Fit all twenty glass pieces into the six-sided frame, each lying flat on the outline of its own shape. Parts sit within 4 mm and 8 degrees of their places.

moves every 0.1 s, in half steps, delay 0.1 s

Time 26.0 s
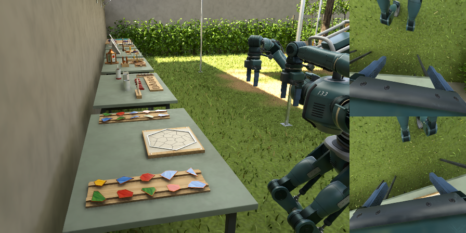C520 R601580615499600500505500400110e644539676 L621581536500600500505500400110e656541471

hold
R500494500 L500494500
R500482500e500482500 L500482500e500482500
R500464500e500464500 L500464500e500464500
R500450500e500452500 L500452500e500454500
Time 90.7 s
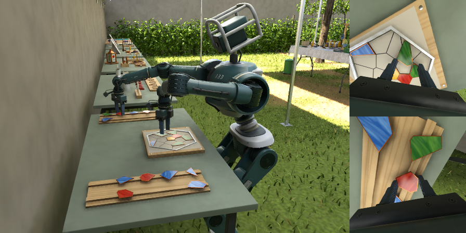C520 R408643675499600501431499572054e482571677 L483637588500600500531500595054e502558519

L489504494500460500500
L493502497500478500500
hold
hold
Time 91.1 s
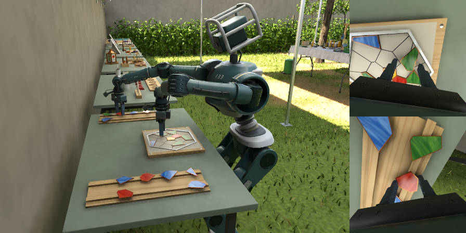C520 R408643675499600501431499572054e482571677 L481638587500600501507499600054e502558519

hold
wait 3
L500506500
L500512500
L500516500
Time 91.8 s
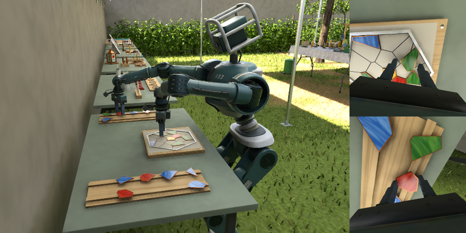C520 R408643675499600501431499572054e482571677 L481639587500600500507500600054e502559519

L500516500
L500510500
hold
hold
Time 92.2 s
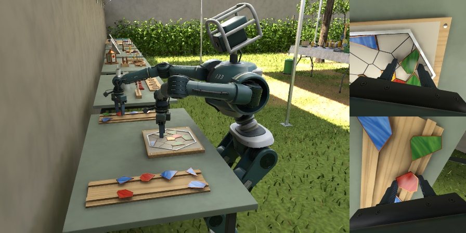C520 R408643675499600501431499572054e482571677 L481641587500600500507500600054e502560519

hold
hold
hold
hold
L500502500500500500481
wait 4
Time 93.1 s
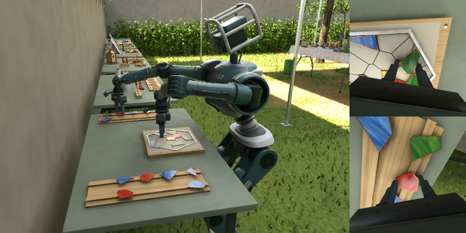C520 R408643675499600501431499572054e482571677 L481641587500600500507500600043e502560519

hold
hold
L500500502500500500490
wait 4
L497500496
L495500493
L490498488500502500500
L487498484
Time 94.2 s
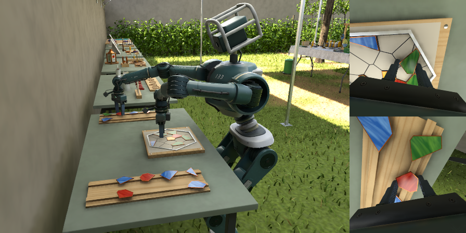C520 R408643675499600501431499572054e482571677 L480641586500600500507500600043e502560518

L485498482500502500500
L483500485
L486500488500502500500
L488500492
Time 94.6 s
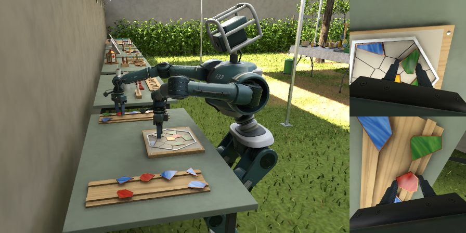C520 R408643675499600501431499572054e482571677 L477641583500600500509500600043e502561516

L493500495
L495500497
hold
hold
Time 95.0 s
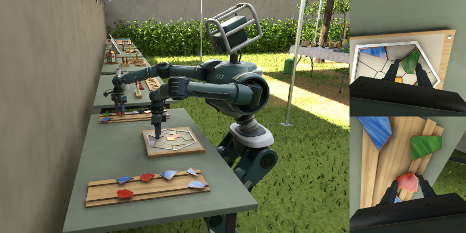C520 R408643675499600501431499572054e482571677 L476641582500600500509500600043e502561516

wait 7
L500502500
L500502500500500500510
L500500500500500500506
hold
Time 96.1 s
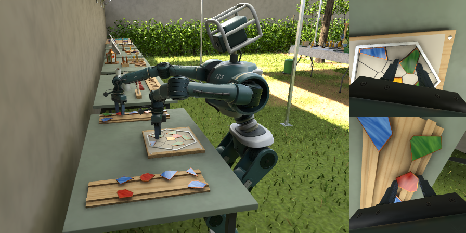C520 R408643675499600501431499572054e482571677 L476641582500600500509500600052e502561516

hold
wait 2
R500490500 L500492500
R503480495 L499482496500500500512
R518474476 L494476477500502500500e507482483
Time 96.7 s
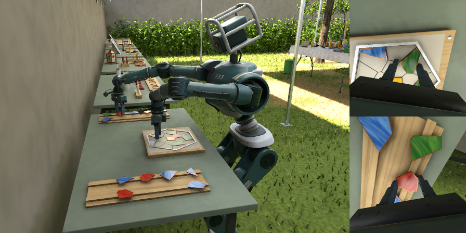C520 R408641675499600501431499572054e483570678 L475639582500600500509500600049e503560515

R536476451500498498500 L487480451e513484461
R553484424 L481488426500504500500e519492444
R567494407498496498500 L476496409500506500500e525496433
R574500400498496498500 L472500401500506500500
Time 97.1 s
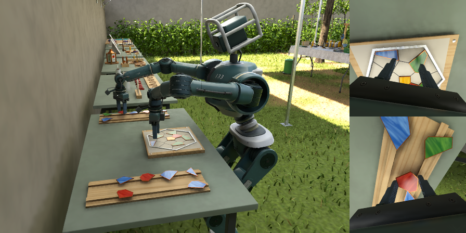C520 R416637663499600501430499571054e487563686 L472636570500600500512500599061e506558505

R573502398500494498500 L474500401500506500500
R573502396500494498500e504476497 L474500401500506500500
R573500396 L474500401500506500500
R571498398500496500500 L472500401498506500500
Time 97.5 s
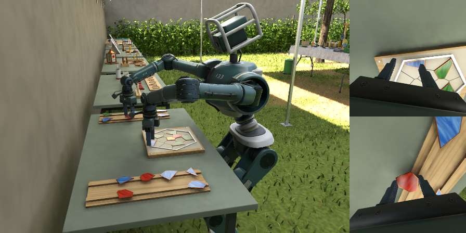C520 R433637639499600500427499568054e488558686 L466636547500600501517499599061e513559492

R571500398500494500500 L472500401498506500500
R572500400 L472500401500506500500
R572500400498496498500 L474502401500506500500
R569500398498496498500e478482447 L474500401500506500500
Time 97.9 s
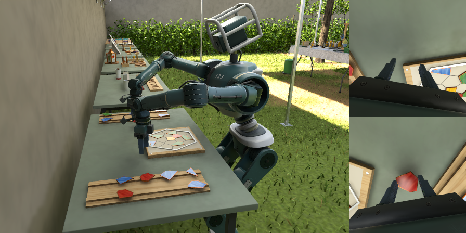C520 R446637621499600500425499566054e485556679 L461636529500600501521500598061e519561483

R569500398500494498500 L474500401498506500500
R570500400 L472500401498506500500
R570500400500496500500 L472500401500506500500
R570500400498496500500 L473500403500506500500e510504490
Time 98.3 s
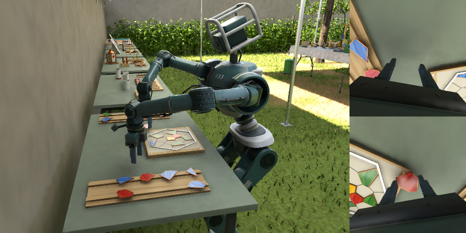C520 R463637597500600500423500563054e480553665 L455636506500600500525500597061e523563478

R570500400498494500500 L475500403500506502500
R566504405 L475502407498506502500
R560508412500496500500 L477506415498506500500
R545512431e497502427 L480508434
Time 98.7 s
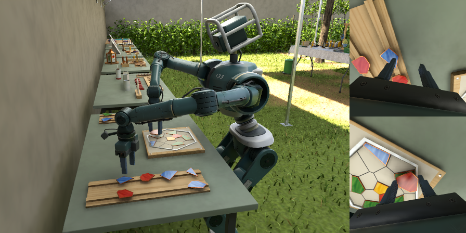C520 R476638579500600499421500561054e478553647 L450637488499600500529500596061e523565477

R532514454500498500500 L488510455500502500500
R516508477 L494506477
hold
R500500500
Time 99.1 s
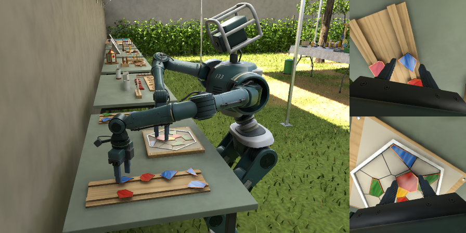C520 R482640570500600499420500560054e478553640 L448638480499600501530500595061e522567478

hold
R500500500
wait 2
R500502500500498500500 L500508500
R500504500 L500516500
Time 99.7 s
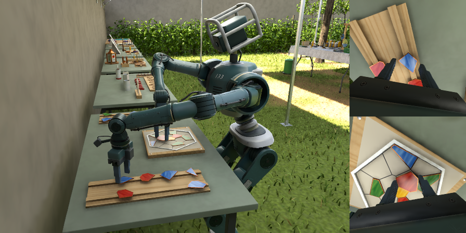C520 R482640570500600499420500560054e478553640 L448638480499600500530500595061e522568478

R500506500 L500518500
R500506500 L500514500
R500504500 L500508500
hold
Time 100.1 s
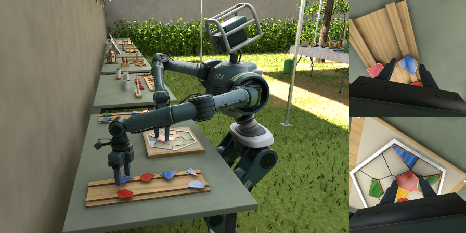C520 R482641570500600499419500559054e477554640 L448641480499600500530500595061e522569478

hold
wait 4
R500500500500500500510 L500500500500500500481
R500500500500500500506
hold
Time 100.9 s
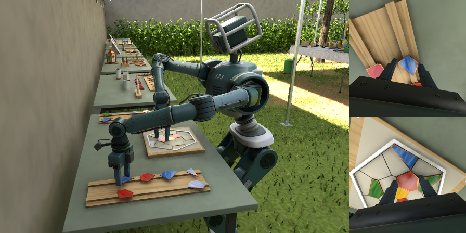C520 R482641570500600499420500559060e477554640 L448641480499600500530500595050e522569478

hold
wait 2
R500490500 L500490500500500500490
R499482504500502500500 L503480504
R493480528500518500497 L511474527
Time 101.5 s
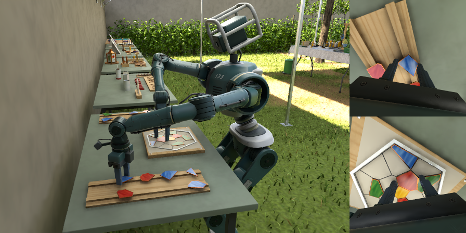C520 R482639571500600499420500560060e478553640 L448640480499600500530500595049e522568478

R485484555500538500500 L518476558
R476490583500560500500 L528484589
R471496603500572500500 L535492606
R471500611500578500500e522484600 L538500613
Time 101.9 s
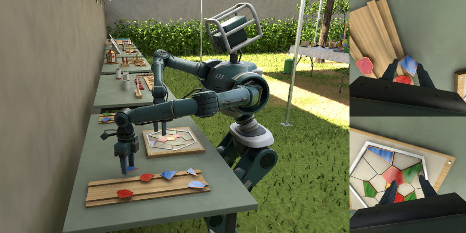C520 R477637586499600499448501585057e479550656 L454636496499600500530501595049e525564476

R471500611500578500500e528486599 L537500615e490480512
R471500611500578500500 L537500615
R471500611500578500500e537518607 L537498615
R471500611500580500500e544544610 L539502617
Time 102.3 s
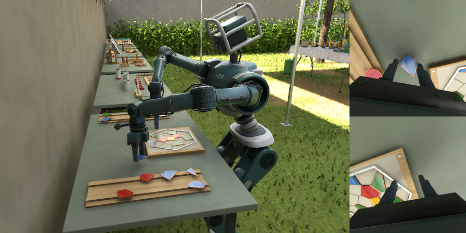C520 R471637610499600499502501600057e486549678 L461636520499600500530500595049e522560480

R471500611502580500500e551542605 L537500615
R471502611502578500500e554538590 L536500613
R469500609500578500500e559538581 L536498613
R469500609500578500500 L539500615502502498500
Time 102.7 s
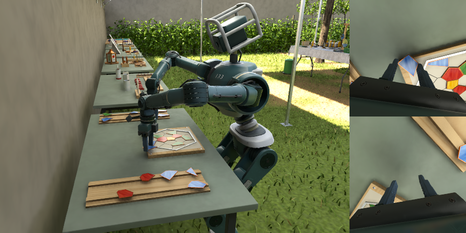C520 R464637633499600499556501583057e498558698 L469636544499600500530500595049e515558489

R469500611500578500500 L537500615
R469500609502578500500 L536500613
R469500609502578500500 L536500613
R469500609502578500500 L537500615e467492587
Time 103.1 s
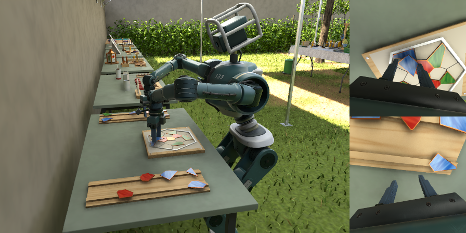C520 R457637656499600500592501539057e510563709 L477636568500600500531500595049e507558503

R469500609500578500500 L536502613e471494590
R470502605500574500500 L535504608e477502585
R474504596502566500500 L531508596500500500500
R479508575502552500500 L524512577
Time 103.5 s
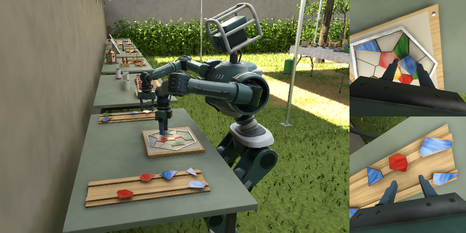C520 R451637681499600501598501481057e517566713 L485638593500600500531500595049e502558522

R485512551500536500500 L518514554
R490508526500520500500 L509508527
L503502508
L500500500
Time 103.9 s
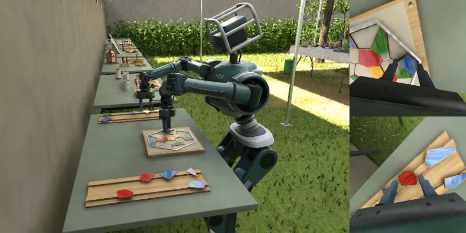C520 R449639686499600500595501469057e518567714 L487639598500600500531500595049e501559528

hold
hold
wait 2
R502508500 L498502500
R502516498 L498506502
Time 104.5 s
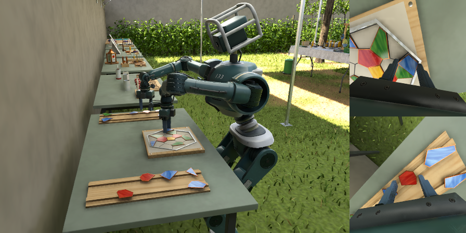C520 R449639685499600501595501469057e518567714 L487639598500600500531500595049e501560528

R502518498
R500514500
hold
hold
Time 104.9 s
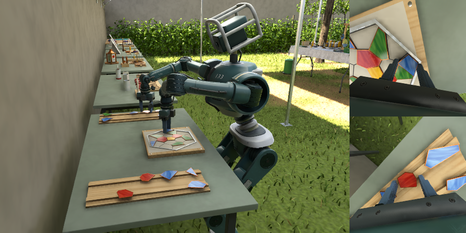C520 R449642685499600501595501469057e517568714 L487640598500600500531500595049e501560529

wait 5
L498498498
L498496498
L500498500
hold
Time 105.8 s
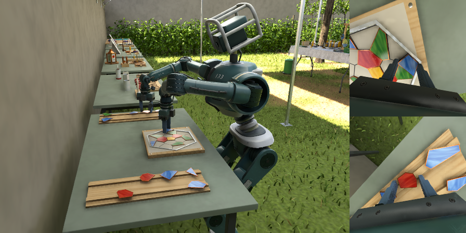C520 R449642685499600501595501469057e517568714 L487640598500600500531500595049e501560528

L500502500
L500502500
hold
hold
hold
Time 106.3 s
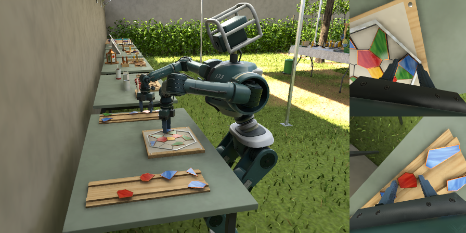C520 R449642685499600501595501469057e517568714 L487640598500600500531500595049e501560528

hold
hold
R500500500500498500482 L500500500500498500510
L500500500500498500507
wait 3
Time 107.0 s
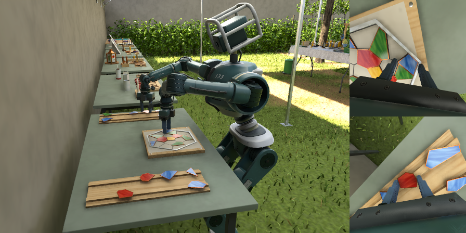C520 R449642685499600501595501470047e517568714 L487640598500600500530500595056e501560529

hold
R500492500500500500490 L500490500
R501482496500496500500 L499482494500500500509
R509474472500478500500 L495482470
R521474446500452502500 L492490441500498500500
R532482417500426500500 L488496407500494500500
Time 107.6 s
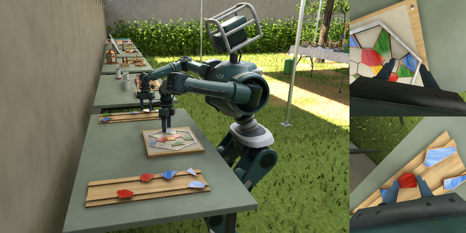C520 R451638680499600501599501486047e518567714 L486637592500600500530500595065e502558523

R539494400500410500500 L484498387500494500500
R542500391500402500500 L483500379500494500500
R542500391500402500500 L482500377500494500500
R542500391500402498500 L483500379500494500500
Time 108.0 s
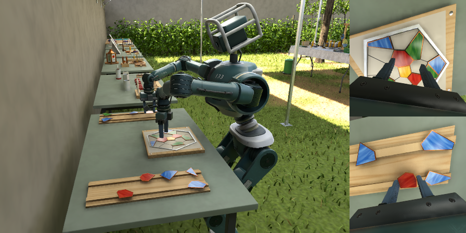C520 R459637661498600501590501544047e512566711 L483637571500600500526500597065e508557501

R542500391498402498500e449480462 L483500379500494500500e550494414
R542500391498400500500e443474451 L483500379498492500500
R542498393500402500500e440478446 L483500379498492500500
R542498393500402500500e436486434 L482500377500494500500
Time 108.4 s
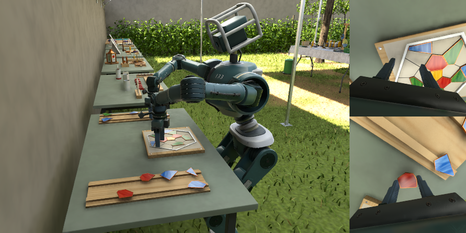C520 R469637635499600500530500595047e500561701 L478637543499600500521500598065e519556484

R542500391500402498500e434486424 L482500377500494500500
R542500391498400500500e439486419 L483500379500494500500
R542500391498400500500e441488409 L483500379498494500500
R540500393500402500500e446490400 L481500380498494500500
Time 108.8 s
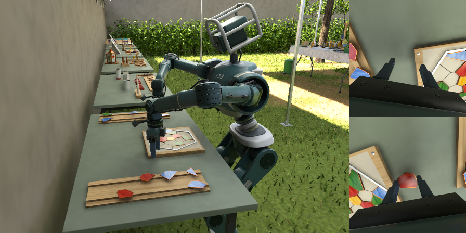C520 R477637615499600499468500595047e487559684 L475637520499600501517499599065e531558472

R540500391500402500500 L481498380498492500500
R539506398500408498500 L484504385
R534510407498416498500 L485504395500494500500
R526512428498434500500 L488508419
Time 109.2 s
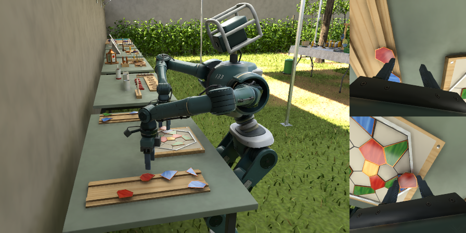C520 R485638593500600500415500553047e478559662 L471637496499600500513500599065e539561466

R520512450498452500500 L492512443500496500500
R510508474500474500500 L495508472
L498502490
R500500500 L500500500498500500500
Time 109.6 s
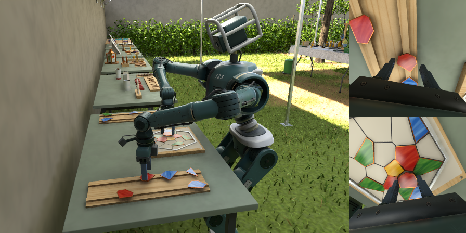C520 R489640583500600499403500526047e477561655 L470638485499600501510499599065e540562465

L500500500
hold
hold
hold
R500502500 L500506500
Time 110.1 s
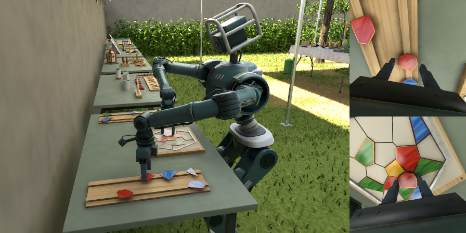C520 R489640584500600499404500526047e477560655 L470638485499600500511500599065e540562465

R500504500 L498514500
R500506500500498500500 L500518500
R500506500 L500514500
R500504500 L500508500
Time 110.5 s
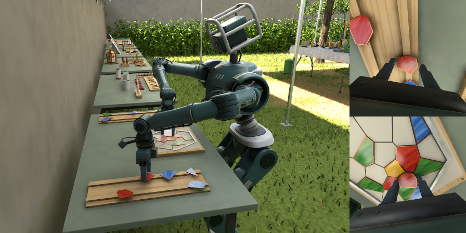C520 R489641584500600499403500526047e477561655 L470641485499600500510500599065e539563466

hold
hold
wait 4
R500500500500500500510 L500500500500500500481
R500500500500500500506
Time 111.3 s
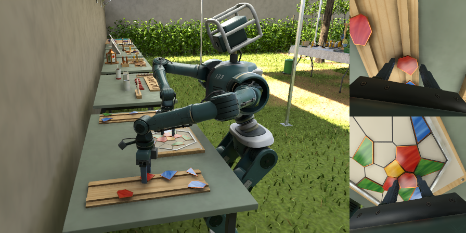C520 R489641584500600499403500526049e477561655 L470642485499600500511500599063e539564466

hold
hold
hold
hold
L500500500500500500490
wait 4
R500490500 L500490500
R497482505500502500504e503482508 L503480504500498500500
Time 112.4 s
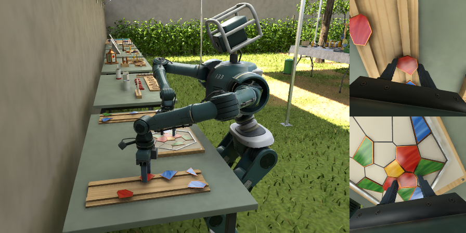C520 R489640584500600499403500526053e477561655 L470641485499600500511500599054e539563466

R484480527500508500500 L510474523500492500500
R471486554500516500500 L519476547500484500500
R453492579500524500500 L527484570500478500500e499480504
R442498598500528500500 L533494585500472500500e493480507
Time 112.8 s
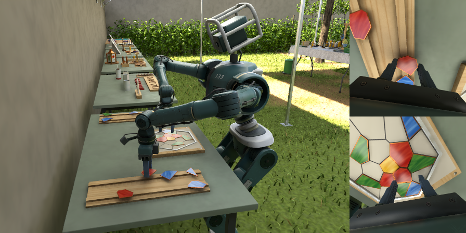C520 R483637593499600499407500535057e479558666 L473636494499600500500500600054e540560466

R440500606500530500500 L537500593500470498500
R438500606500530500500 L537500595500470498500
R437500605500532500500 L537500595502470500500
R437500605500532500500 L537500593502468500500
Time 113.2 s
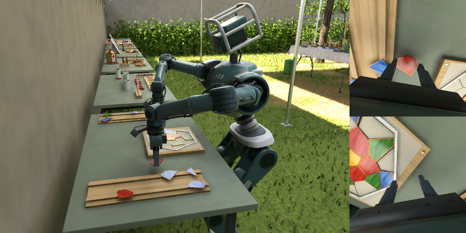C520 R471637613500600499415500553057e489560687 L480637511500600499482501598054e537558468

R437500605502530500500e546506563 L535500593502468500500
R438500606502530500500e544504553 L535500595500470500500e459484534
R437500605502532500500e541506546 L537500595500470500500e456482538
R437500605500532502500e535510538 L537500593500468500500e453486545
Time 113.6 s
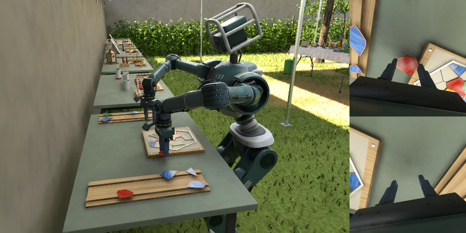C520 R458637635500600499429500570057e498562699 L487637531499600499461500592054e528555475

R435500605500530502500e530510531 L537500593502468500500e452490549
R436500607500530500500e522510522 L537500593502468498500e451490555
R438500606502530500500e512508512 L537500593502470498500
R437502605502532500500e507506507 L534502591500470500500
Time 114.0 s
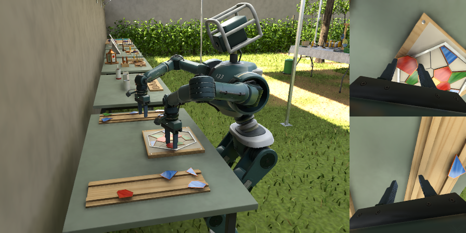C520 R445637658500600499447500585057e503564704 L495637550500600500441500581054e518552487

R440502598502530502500e500504500 L534506587500470500500
R445504589500526502500 L530510580500472500500
R456506571500520502500 L525512563502478500500
R470510550500514500500 L516510544502486500500
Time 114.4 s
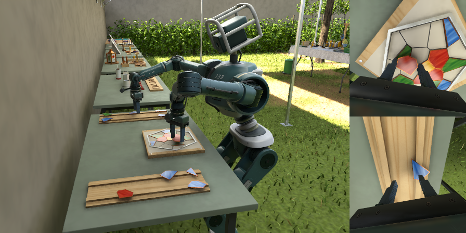C520 R433638678499600500465500594057e502565703 L502638568500600499426500567054e509553501

R484508525502508500500 L508508523
L503504508500498500500
hold
hold
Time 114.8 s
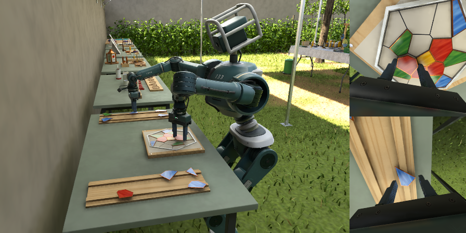C520 R430639682500600501470499595057e501566702 L504640572500600500423500564054e508554504

hold
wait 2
R500508500 L498500498
R500516500 L498502498
R500518500 L498506500
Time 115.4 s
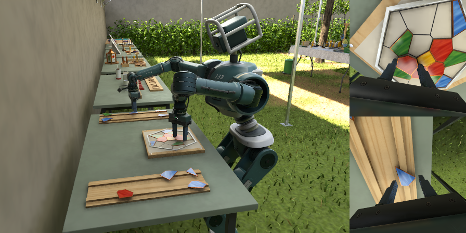C520 R430640682499600501470499595057e501567702 L504640572500600500423500564054e508554503

R500514500 L500506500
L500504500
hold
hold
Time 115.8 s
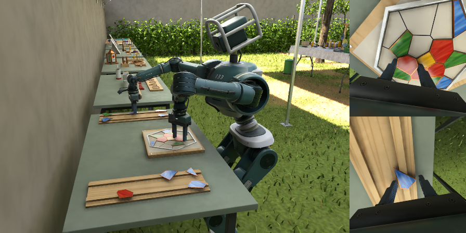C520 R430642682500600501470499595057e500567702 L504641572500600500423500564054e508554503

hold
hold
hold
hold
hold
L502500500
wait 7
R500502500500500500481 L500500500500500500510
